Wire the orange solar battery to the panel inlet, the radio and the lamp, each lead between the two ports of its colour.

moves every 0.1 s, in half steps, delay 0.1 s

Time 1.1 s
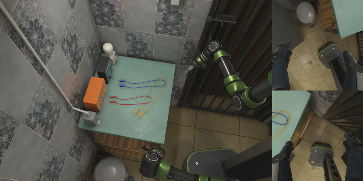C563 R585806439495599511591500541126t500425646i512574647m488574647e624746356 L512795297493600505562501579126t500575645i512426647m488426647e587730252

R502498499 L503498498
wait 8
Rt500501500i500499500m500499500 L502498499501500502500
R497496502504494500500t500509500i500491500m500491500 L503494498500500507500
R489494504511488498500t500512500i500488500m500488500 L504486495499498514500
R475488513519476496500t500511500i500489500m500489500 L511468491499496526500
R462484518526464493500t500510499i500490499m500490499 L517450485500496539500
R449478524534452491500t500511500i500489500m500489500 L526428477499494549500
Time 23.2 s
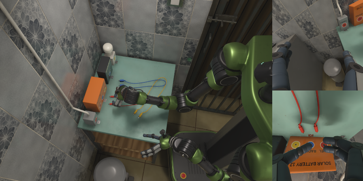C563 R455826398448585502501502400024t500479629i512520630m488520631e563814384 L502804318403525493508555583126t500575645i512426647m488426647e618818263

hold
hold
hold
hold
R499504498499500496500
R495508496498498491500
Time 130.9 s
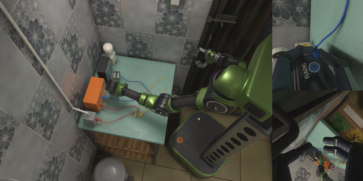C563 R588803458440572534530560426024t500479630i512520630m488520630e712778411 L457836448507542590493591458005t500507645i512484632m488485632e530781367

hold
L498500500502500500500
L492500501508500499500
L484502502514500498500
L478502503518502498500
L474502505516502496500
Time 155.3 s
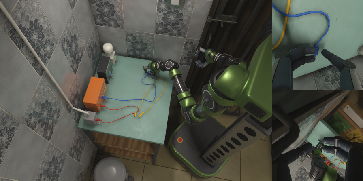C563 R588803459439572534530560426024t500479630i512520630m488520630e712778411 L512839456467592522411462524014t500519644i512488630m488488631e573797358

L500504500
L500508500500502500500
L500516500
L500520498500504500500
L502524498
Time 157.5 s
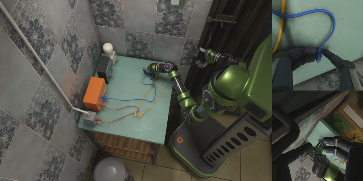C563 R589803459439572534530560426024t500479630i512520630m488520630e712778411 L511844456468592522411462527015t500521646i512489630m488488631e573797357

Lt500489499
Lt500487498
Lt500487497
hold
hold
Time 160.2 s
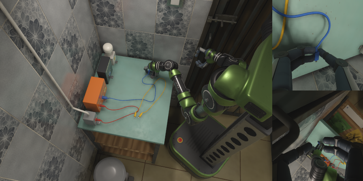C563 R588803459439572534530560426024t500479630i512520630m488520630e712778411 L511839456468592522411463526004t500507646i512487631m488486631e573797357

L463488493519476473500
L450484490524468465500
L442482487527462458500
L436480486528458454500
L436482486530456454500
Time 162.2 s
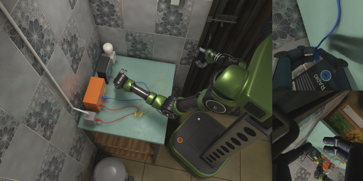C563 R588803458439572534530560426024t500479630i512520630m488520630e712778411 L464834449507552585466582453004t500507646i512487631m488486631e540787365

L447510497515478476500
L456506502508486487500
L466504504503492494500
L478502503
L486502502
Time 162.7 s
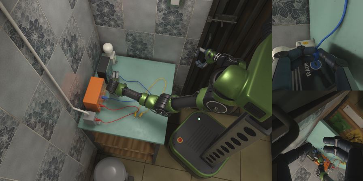C563 R588803458440572534530560426024t500479630i512520630m488520630e712778411 L454836449502541591487590459004t500507646i512487631m488486631e531781367

hold
hold
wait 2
L500498500
L498498500500502500500
L494496501
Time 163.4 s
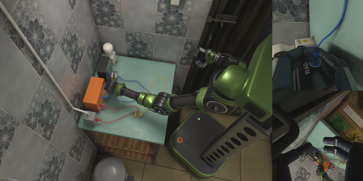C563 R588803458440572534530560426024t500479630i512520630m488520630e712778411 L452836449501541591488590459004t500507646i512487631m488486631e528779368

L492496499500502498500
L488496500
L488496502498502498500
L488498502
L488496502500500498500
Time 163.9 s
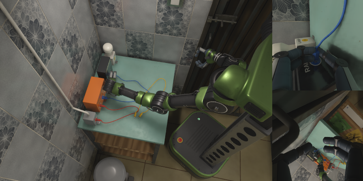C563 R588803458439572534530560426024t500479630i512520630m488520630e712778411 L450836449503542591488590459004t500507646i512487631m488486631e526777369

L488496502500500498500
L488496502
hold
hold
hold
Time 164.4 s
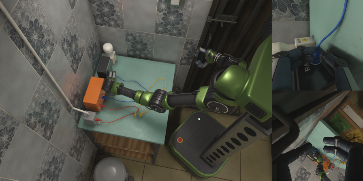C563 R589803458439572534530560426024t500479630i512520630m488520630e712778411 L449836449505542590489590458004t500507646i512487631m488486630e523775369

L490496503500494500500
L490496503500492498500
L488496504
L486496504
hold
hold
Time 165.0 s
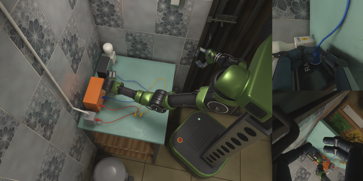C563 R589803458439572534530560426024t500479630i512520630m488520630e712778411 L449836450503543590491590458004t500507646i512487630m488486630e524775369

hold
L484498504498496502500
L484496504496496503500
L484496504496494503500
L488496504498494502500
L488496502500496502500
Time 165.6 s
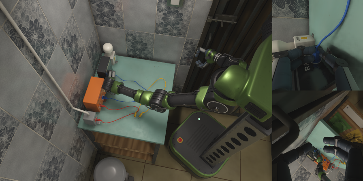C563 R589803458439572534530560426024t500479630i512520630m488520630e712778411 L448836450501544590491589456004t500507646i512487631m488486630e524775370

L488496502500500500500
hold
hold
hold
L488496500502502502500
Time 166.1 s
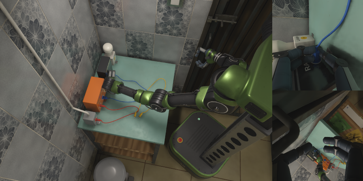C563 R589803458439572534530560426024t500479630i512520630m488520630e712778411 L448836450501545589491589456004t500507646i512487630m488486630e524775370

L490498499502506502500
L498498498
L506498497500502502500
L508498497500500502500
hold
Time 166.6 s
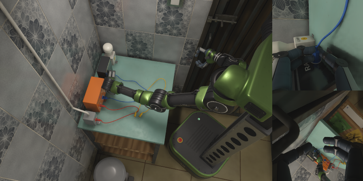C563 R588803459440572534530560426024t500479630i512520630m488520630e712778411 L448836450502544590489589456004t500507646i512487631m488486630e523775370

hold
hold
Lt500505499i500502499m500501499
L504498497t500527499i500505498m500505498
Lt500518497i500508496m500508496
Lt500510497i500509495m500509496
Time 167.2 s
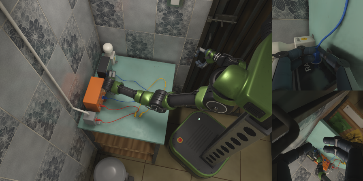C563 R588803458439572534530560426024t500479630i512520630m488520630e712778411 L449836450502544590488589457010t500514646i512488630m488487630e525776369

Lt500502497i500505497m500506497
Lt500506499i500500501m500504499
Lt500511499i500497503m500502500
Lt500511500i500497503m500501501
Lt500507500m500501500
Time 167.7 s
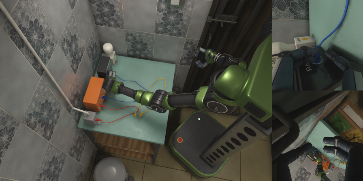C563 R588803458439572534530560426024t500479630i512520630m488520630e712778411 L449836450502544590488589457022t500531643i512494628m488489629e525776369

Lt500503500
Li500499500
Lt500500499i500500499m500503500
Li500500499
hold
Li500500501
Li500500501
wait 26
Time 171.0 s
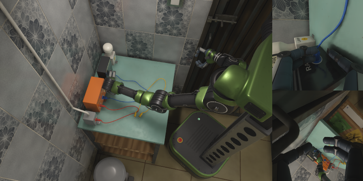C563 R588803458439572534530560426024t500479630i512520630m488520630e712778411 L449836450502544590488589457029t500537642i512492630m488489630e525776369

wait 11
R496500501496502499500 L503498494
R488500500490506497500 L504494487
R471504498481512494500 L513484476494500503500t500500499i500501500m500503499
R455512494475516493500 L524472469489498508500
R432522491471520494500 L544454466478496515500t500499499i500491500m500493500
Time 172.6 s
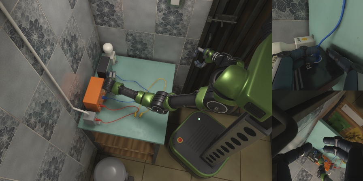C563 R586803459442575531528554421024t500479630i512520630m488520630e709781412 L450835447502545589488588455028t500536641i512492630m488491630e526777368

R416532489469522496500 L564440465471494524500t500498499m500492500
R404538489470522500500 L582426465464494531500t500498490i500489501m500490501
R400544489472522502500 L595418467460496536500t500494489
R398548489472522504500 L599410469457498538500t500494491
R400548489474524505500 L601410469455500538500t500491496
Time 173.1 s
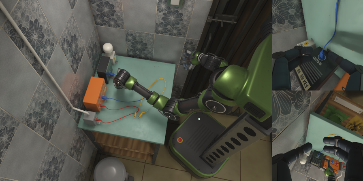C563 R567811456447582523515536408024t500479630i512520630m488520630e685793418 L464822440489564576474572435033t500532632i512481630m488481630e544789363

R412546491474524505500 L595414471453500541500
R426540492478522505500 L589422472451502541500t500494499
R449532495480518503500 L576436478453502539500t500498499i500501500m500501500
R467522496486514502500 L560452484456502534500t500494497i500504498m500504498
R484512498490510501500 L541470491465502525500t500498500i500499500m500499500
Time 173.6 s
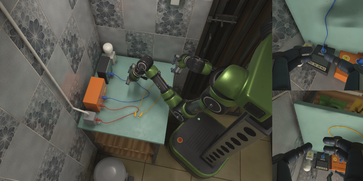C563 R551820455448584517499520402024t500479630i512520630m488520630e664798421 L481806433468580551458537417025t500523629i512481630m488481630e559793363

L526482495474502518500
hold
L506496499493500505500t500500501
L502498500498500502500
hold
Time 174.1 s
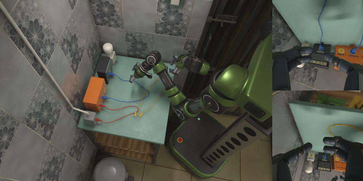C563 R549821455448584517496517402024t500479630i512520630m488520630e661798421 L485803432460583539455520413024t500521629i512480630m488480630e562794364

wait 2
B500500502
B500499509
B501497519
B501495529
B501494539
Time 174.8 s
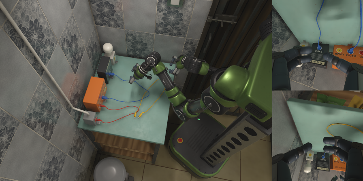C563 R547821453448584515498517401024t500479630i512520630m488520630e660798422 L484803429459582539457520412024t500521630i512480630m488480630e562794363

B501493548
B502492556
B503491563
B503490570
B503489576
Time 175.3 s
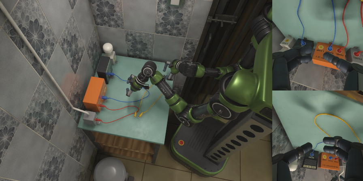C563 R535821440446584506516517403024t500479630i512520630m488520630e652798430 L477803405452582531473520406024t500521630i512480630m488480630e566794354

B503489580
B503489583
B503488584
L503500499 B503488585
B503488584
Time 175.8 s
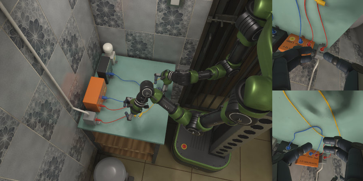C563 R521821415447584490543517411024t500479630i512520630m488520630e636798438 L475803365446582516501520402024t500521630i512480630m488480630e575794342

B503489582
B503489578
B503489573
B503490568
B502491561
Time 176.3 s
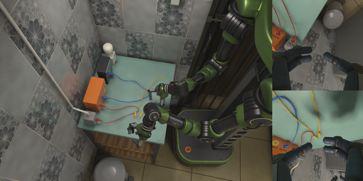C563 R515821387452584475566517427024t500479630i512520630m488520630e618798442 L485804326443582500529520406024t500521630i512480630m488480630e588794332

B502493553
B501494544
B501495536
B501496526
B501497515
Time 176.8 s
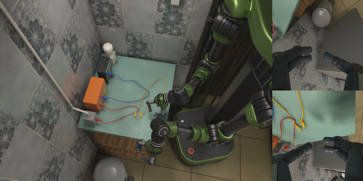C563 R515821369457584467579517441024t500479630i512520630m488520630e607798442 L497804303444582489546520413024t500521630i512480630m488480630e597794328

hold
hold
hold
hold
hold
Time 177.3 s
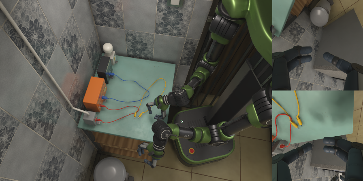C563 R515821367458584466580517443024t500479630i512520630m488520630e605798442 L499804301445582488548520414024t500521630i512480630m488480630e598794328

E490500
E467501
E435502
E401504
E373504
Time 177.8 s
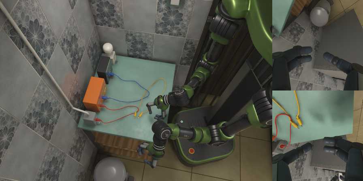C563 R515821367458584466580517443024t500479630i512520630m488520630e605798442 L499804301445582488548520414024t500521630i512480630m488480630e598794328

E355505
E348505
E354505
E372504
E401503
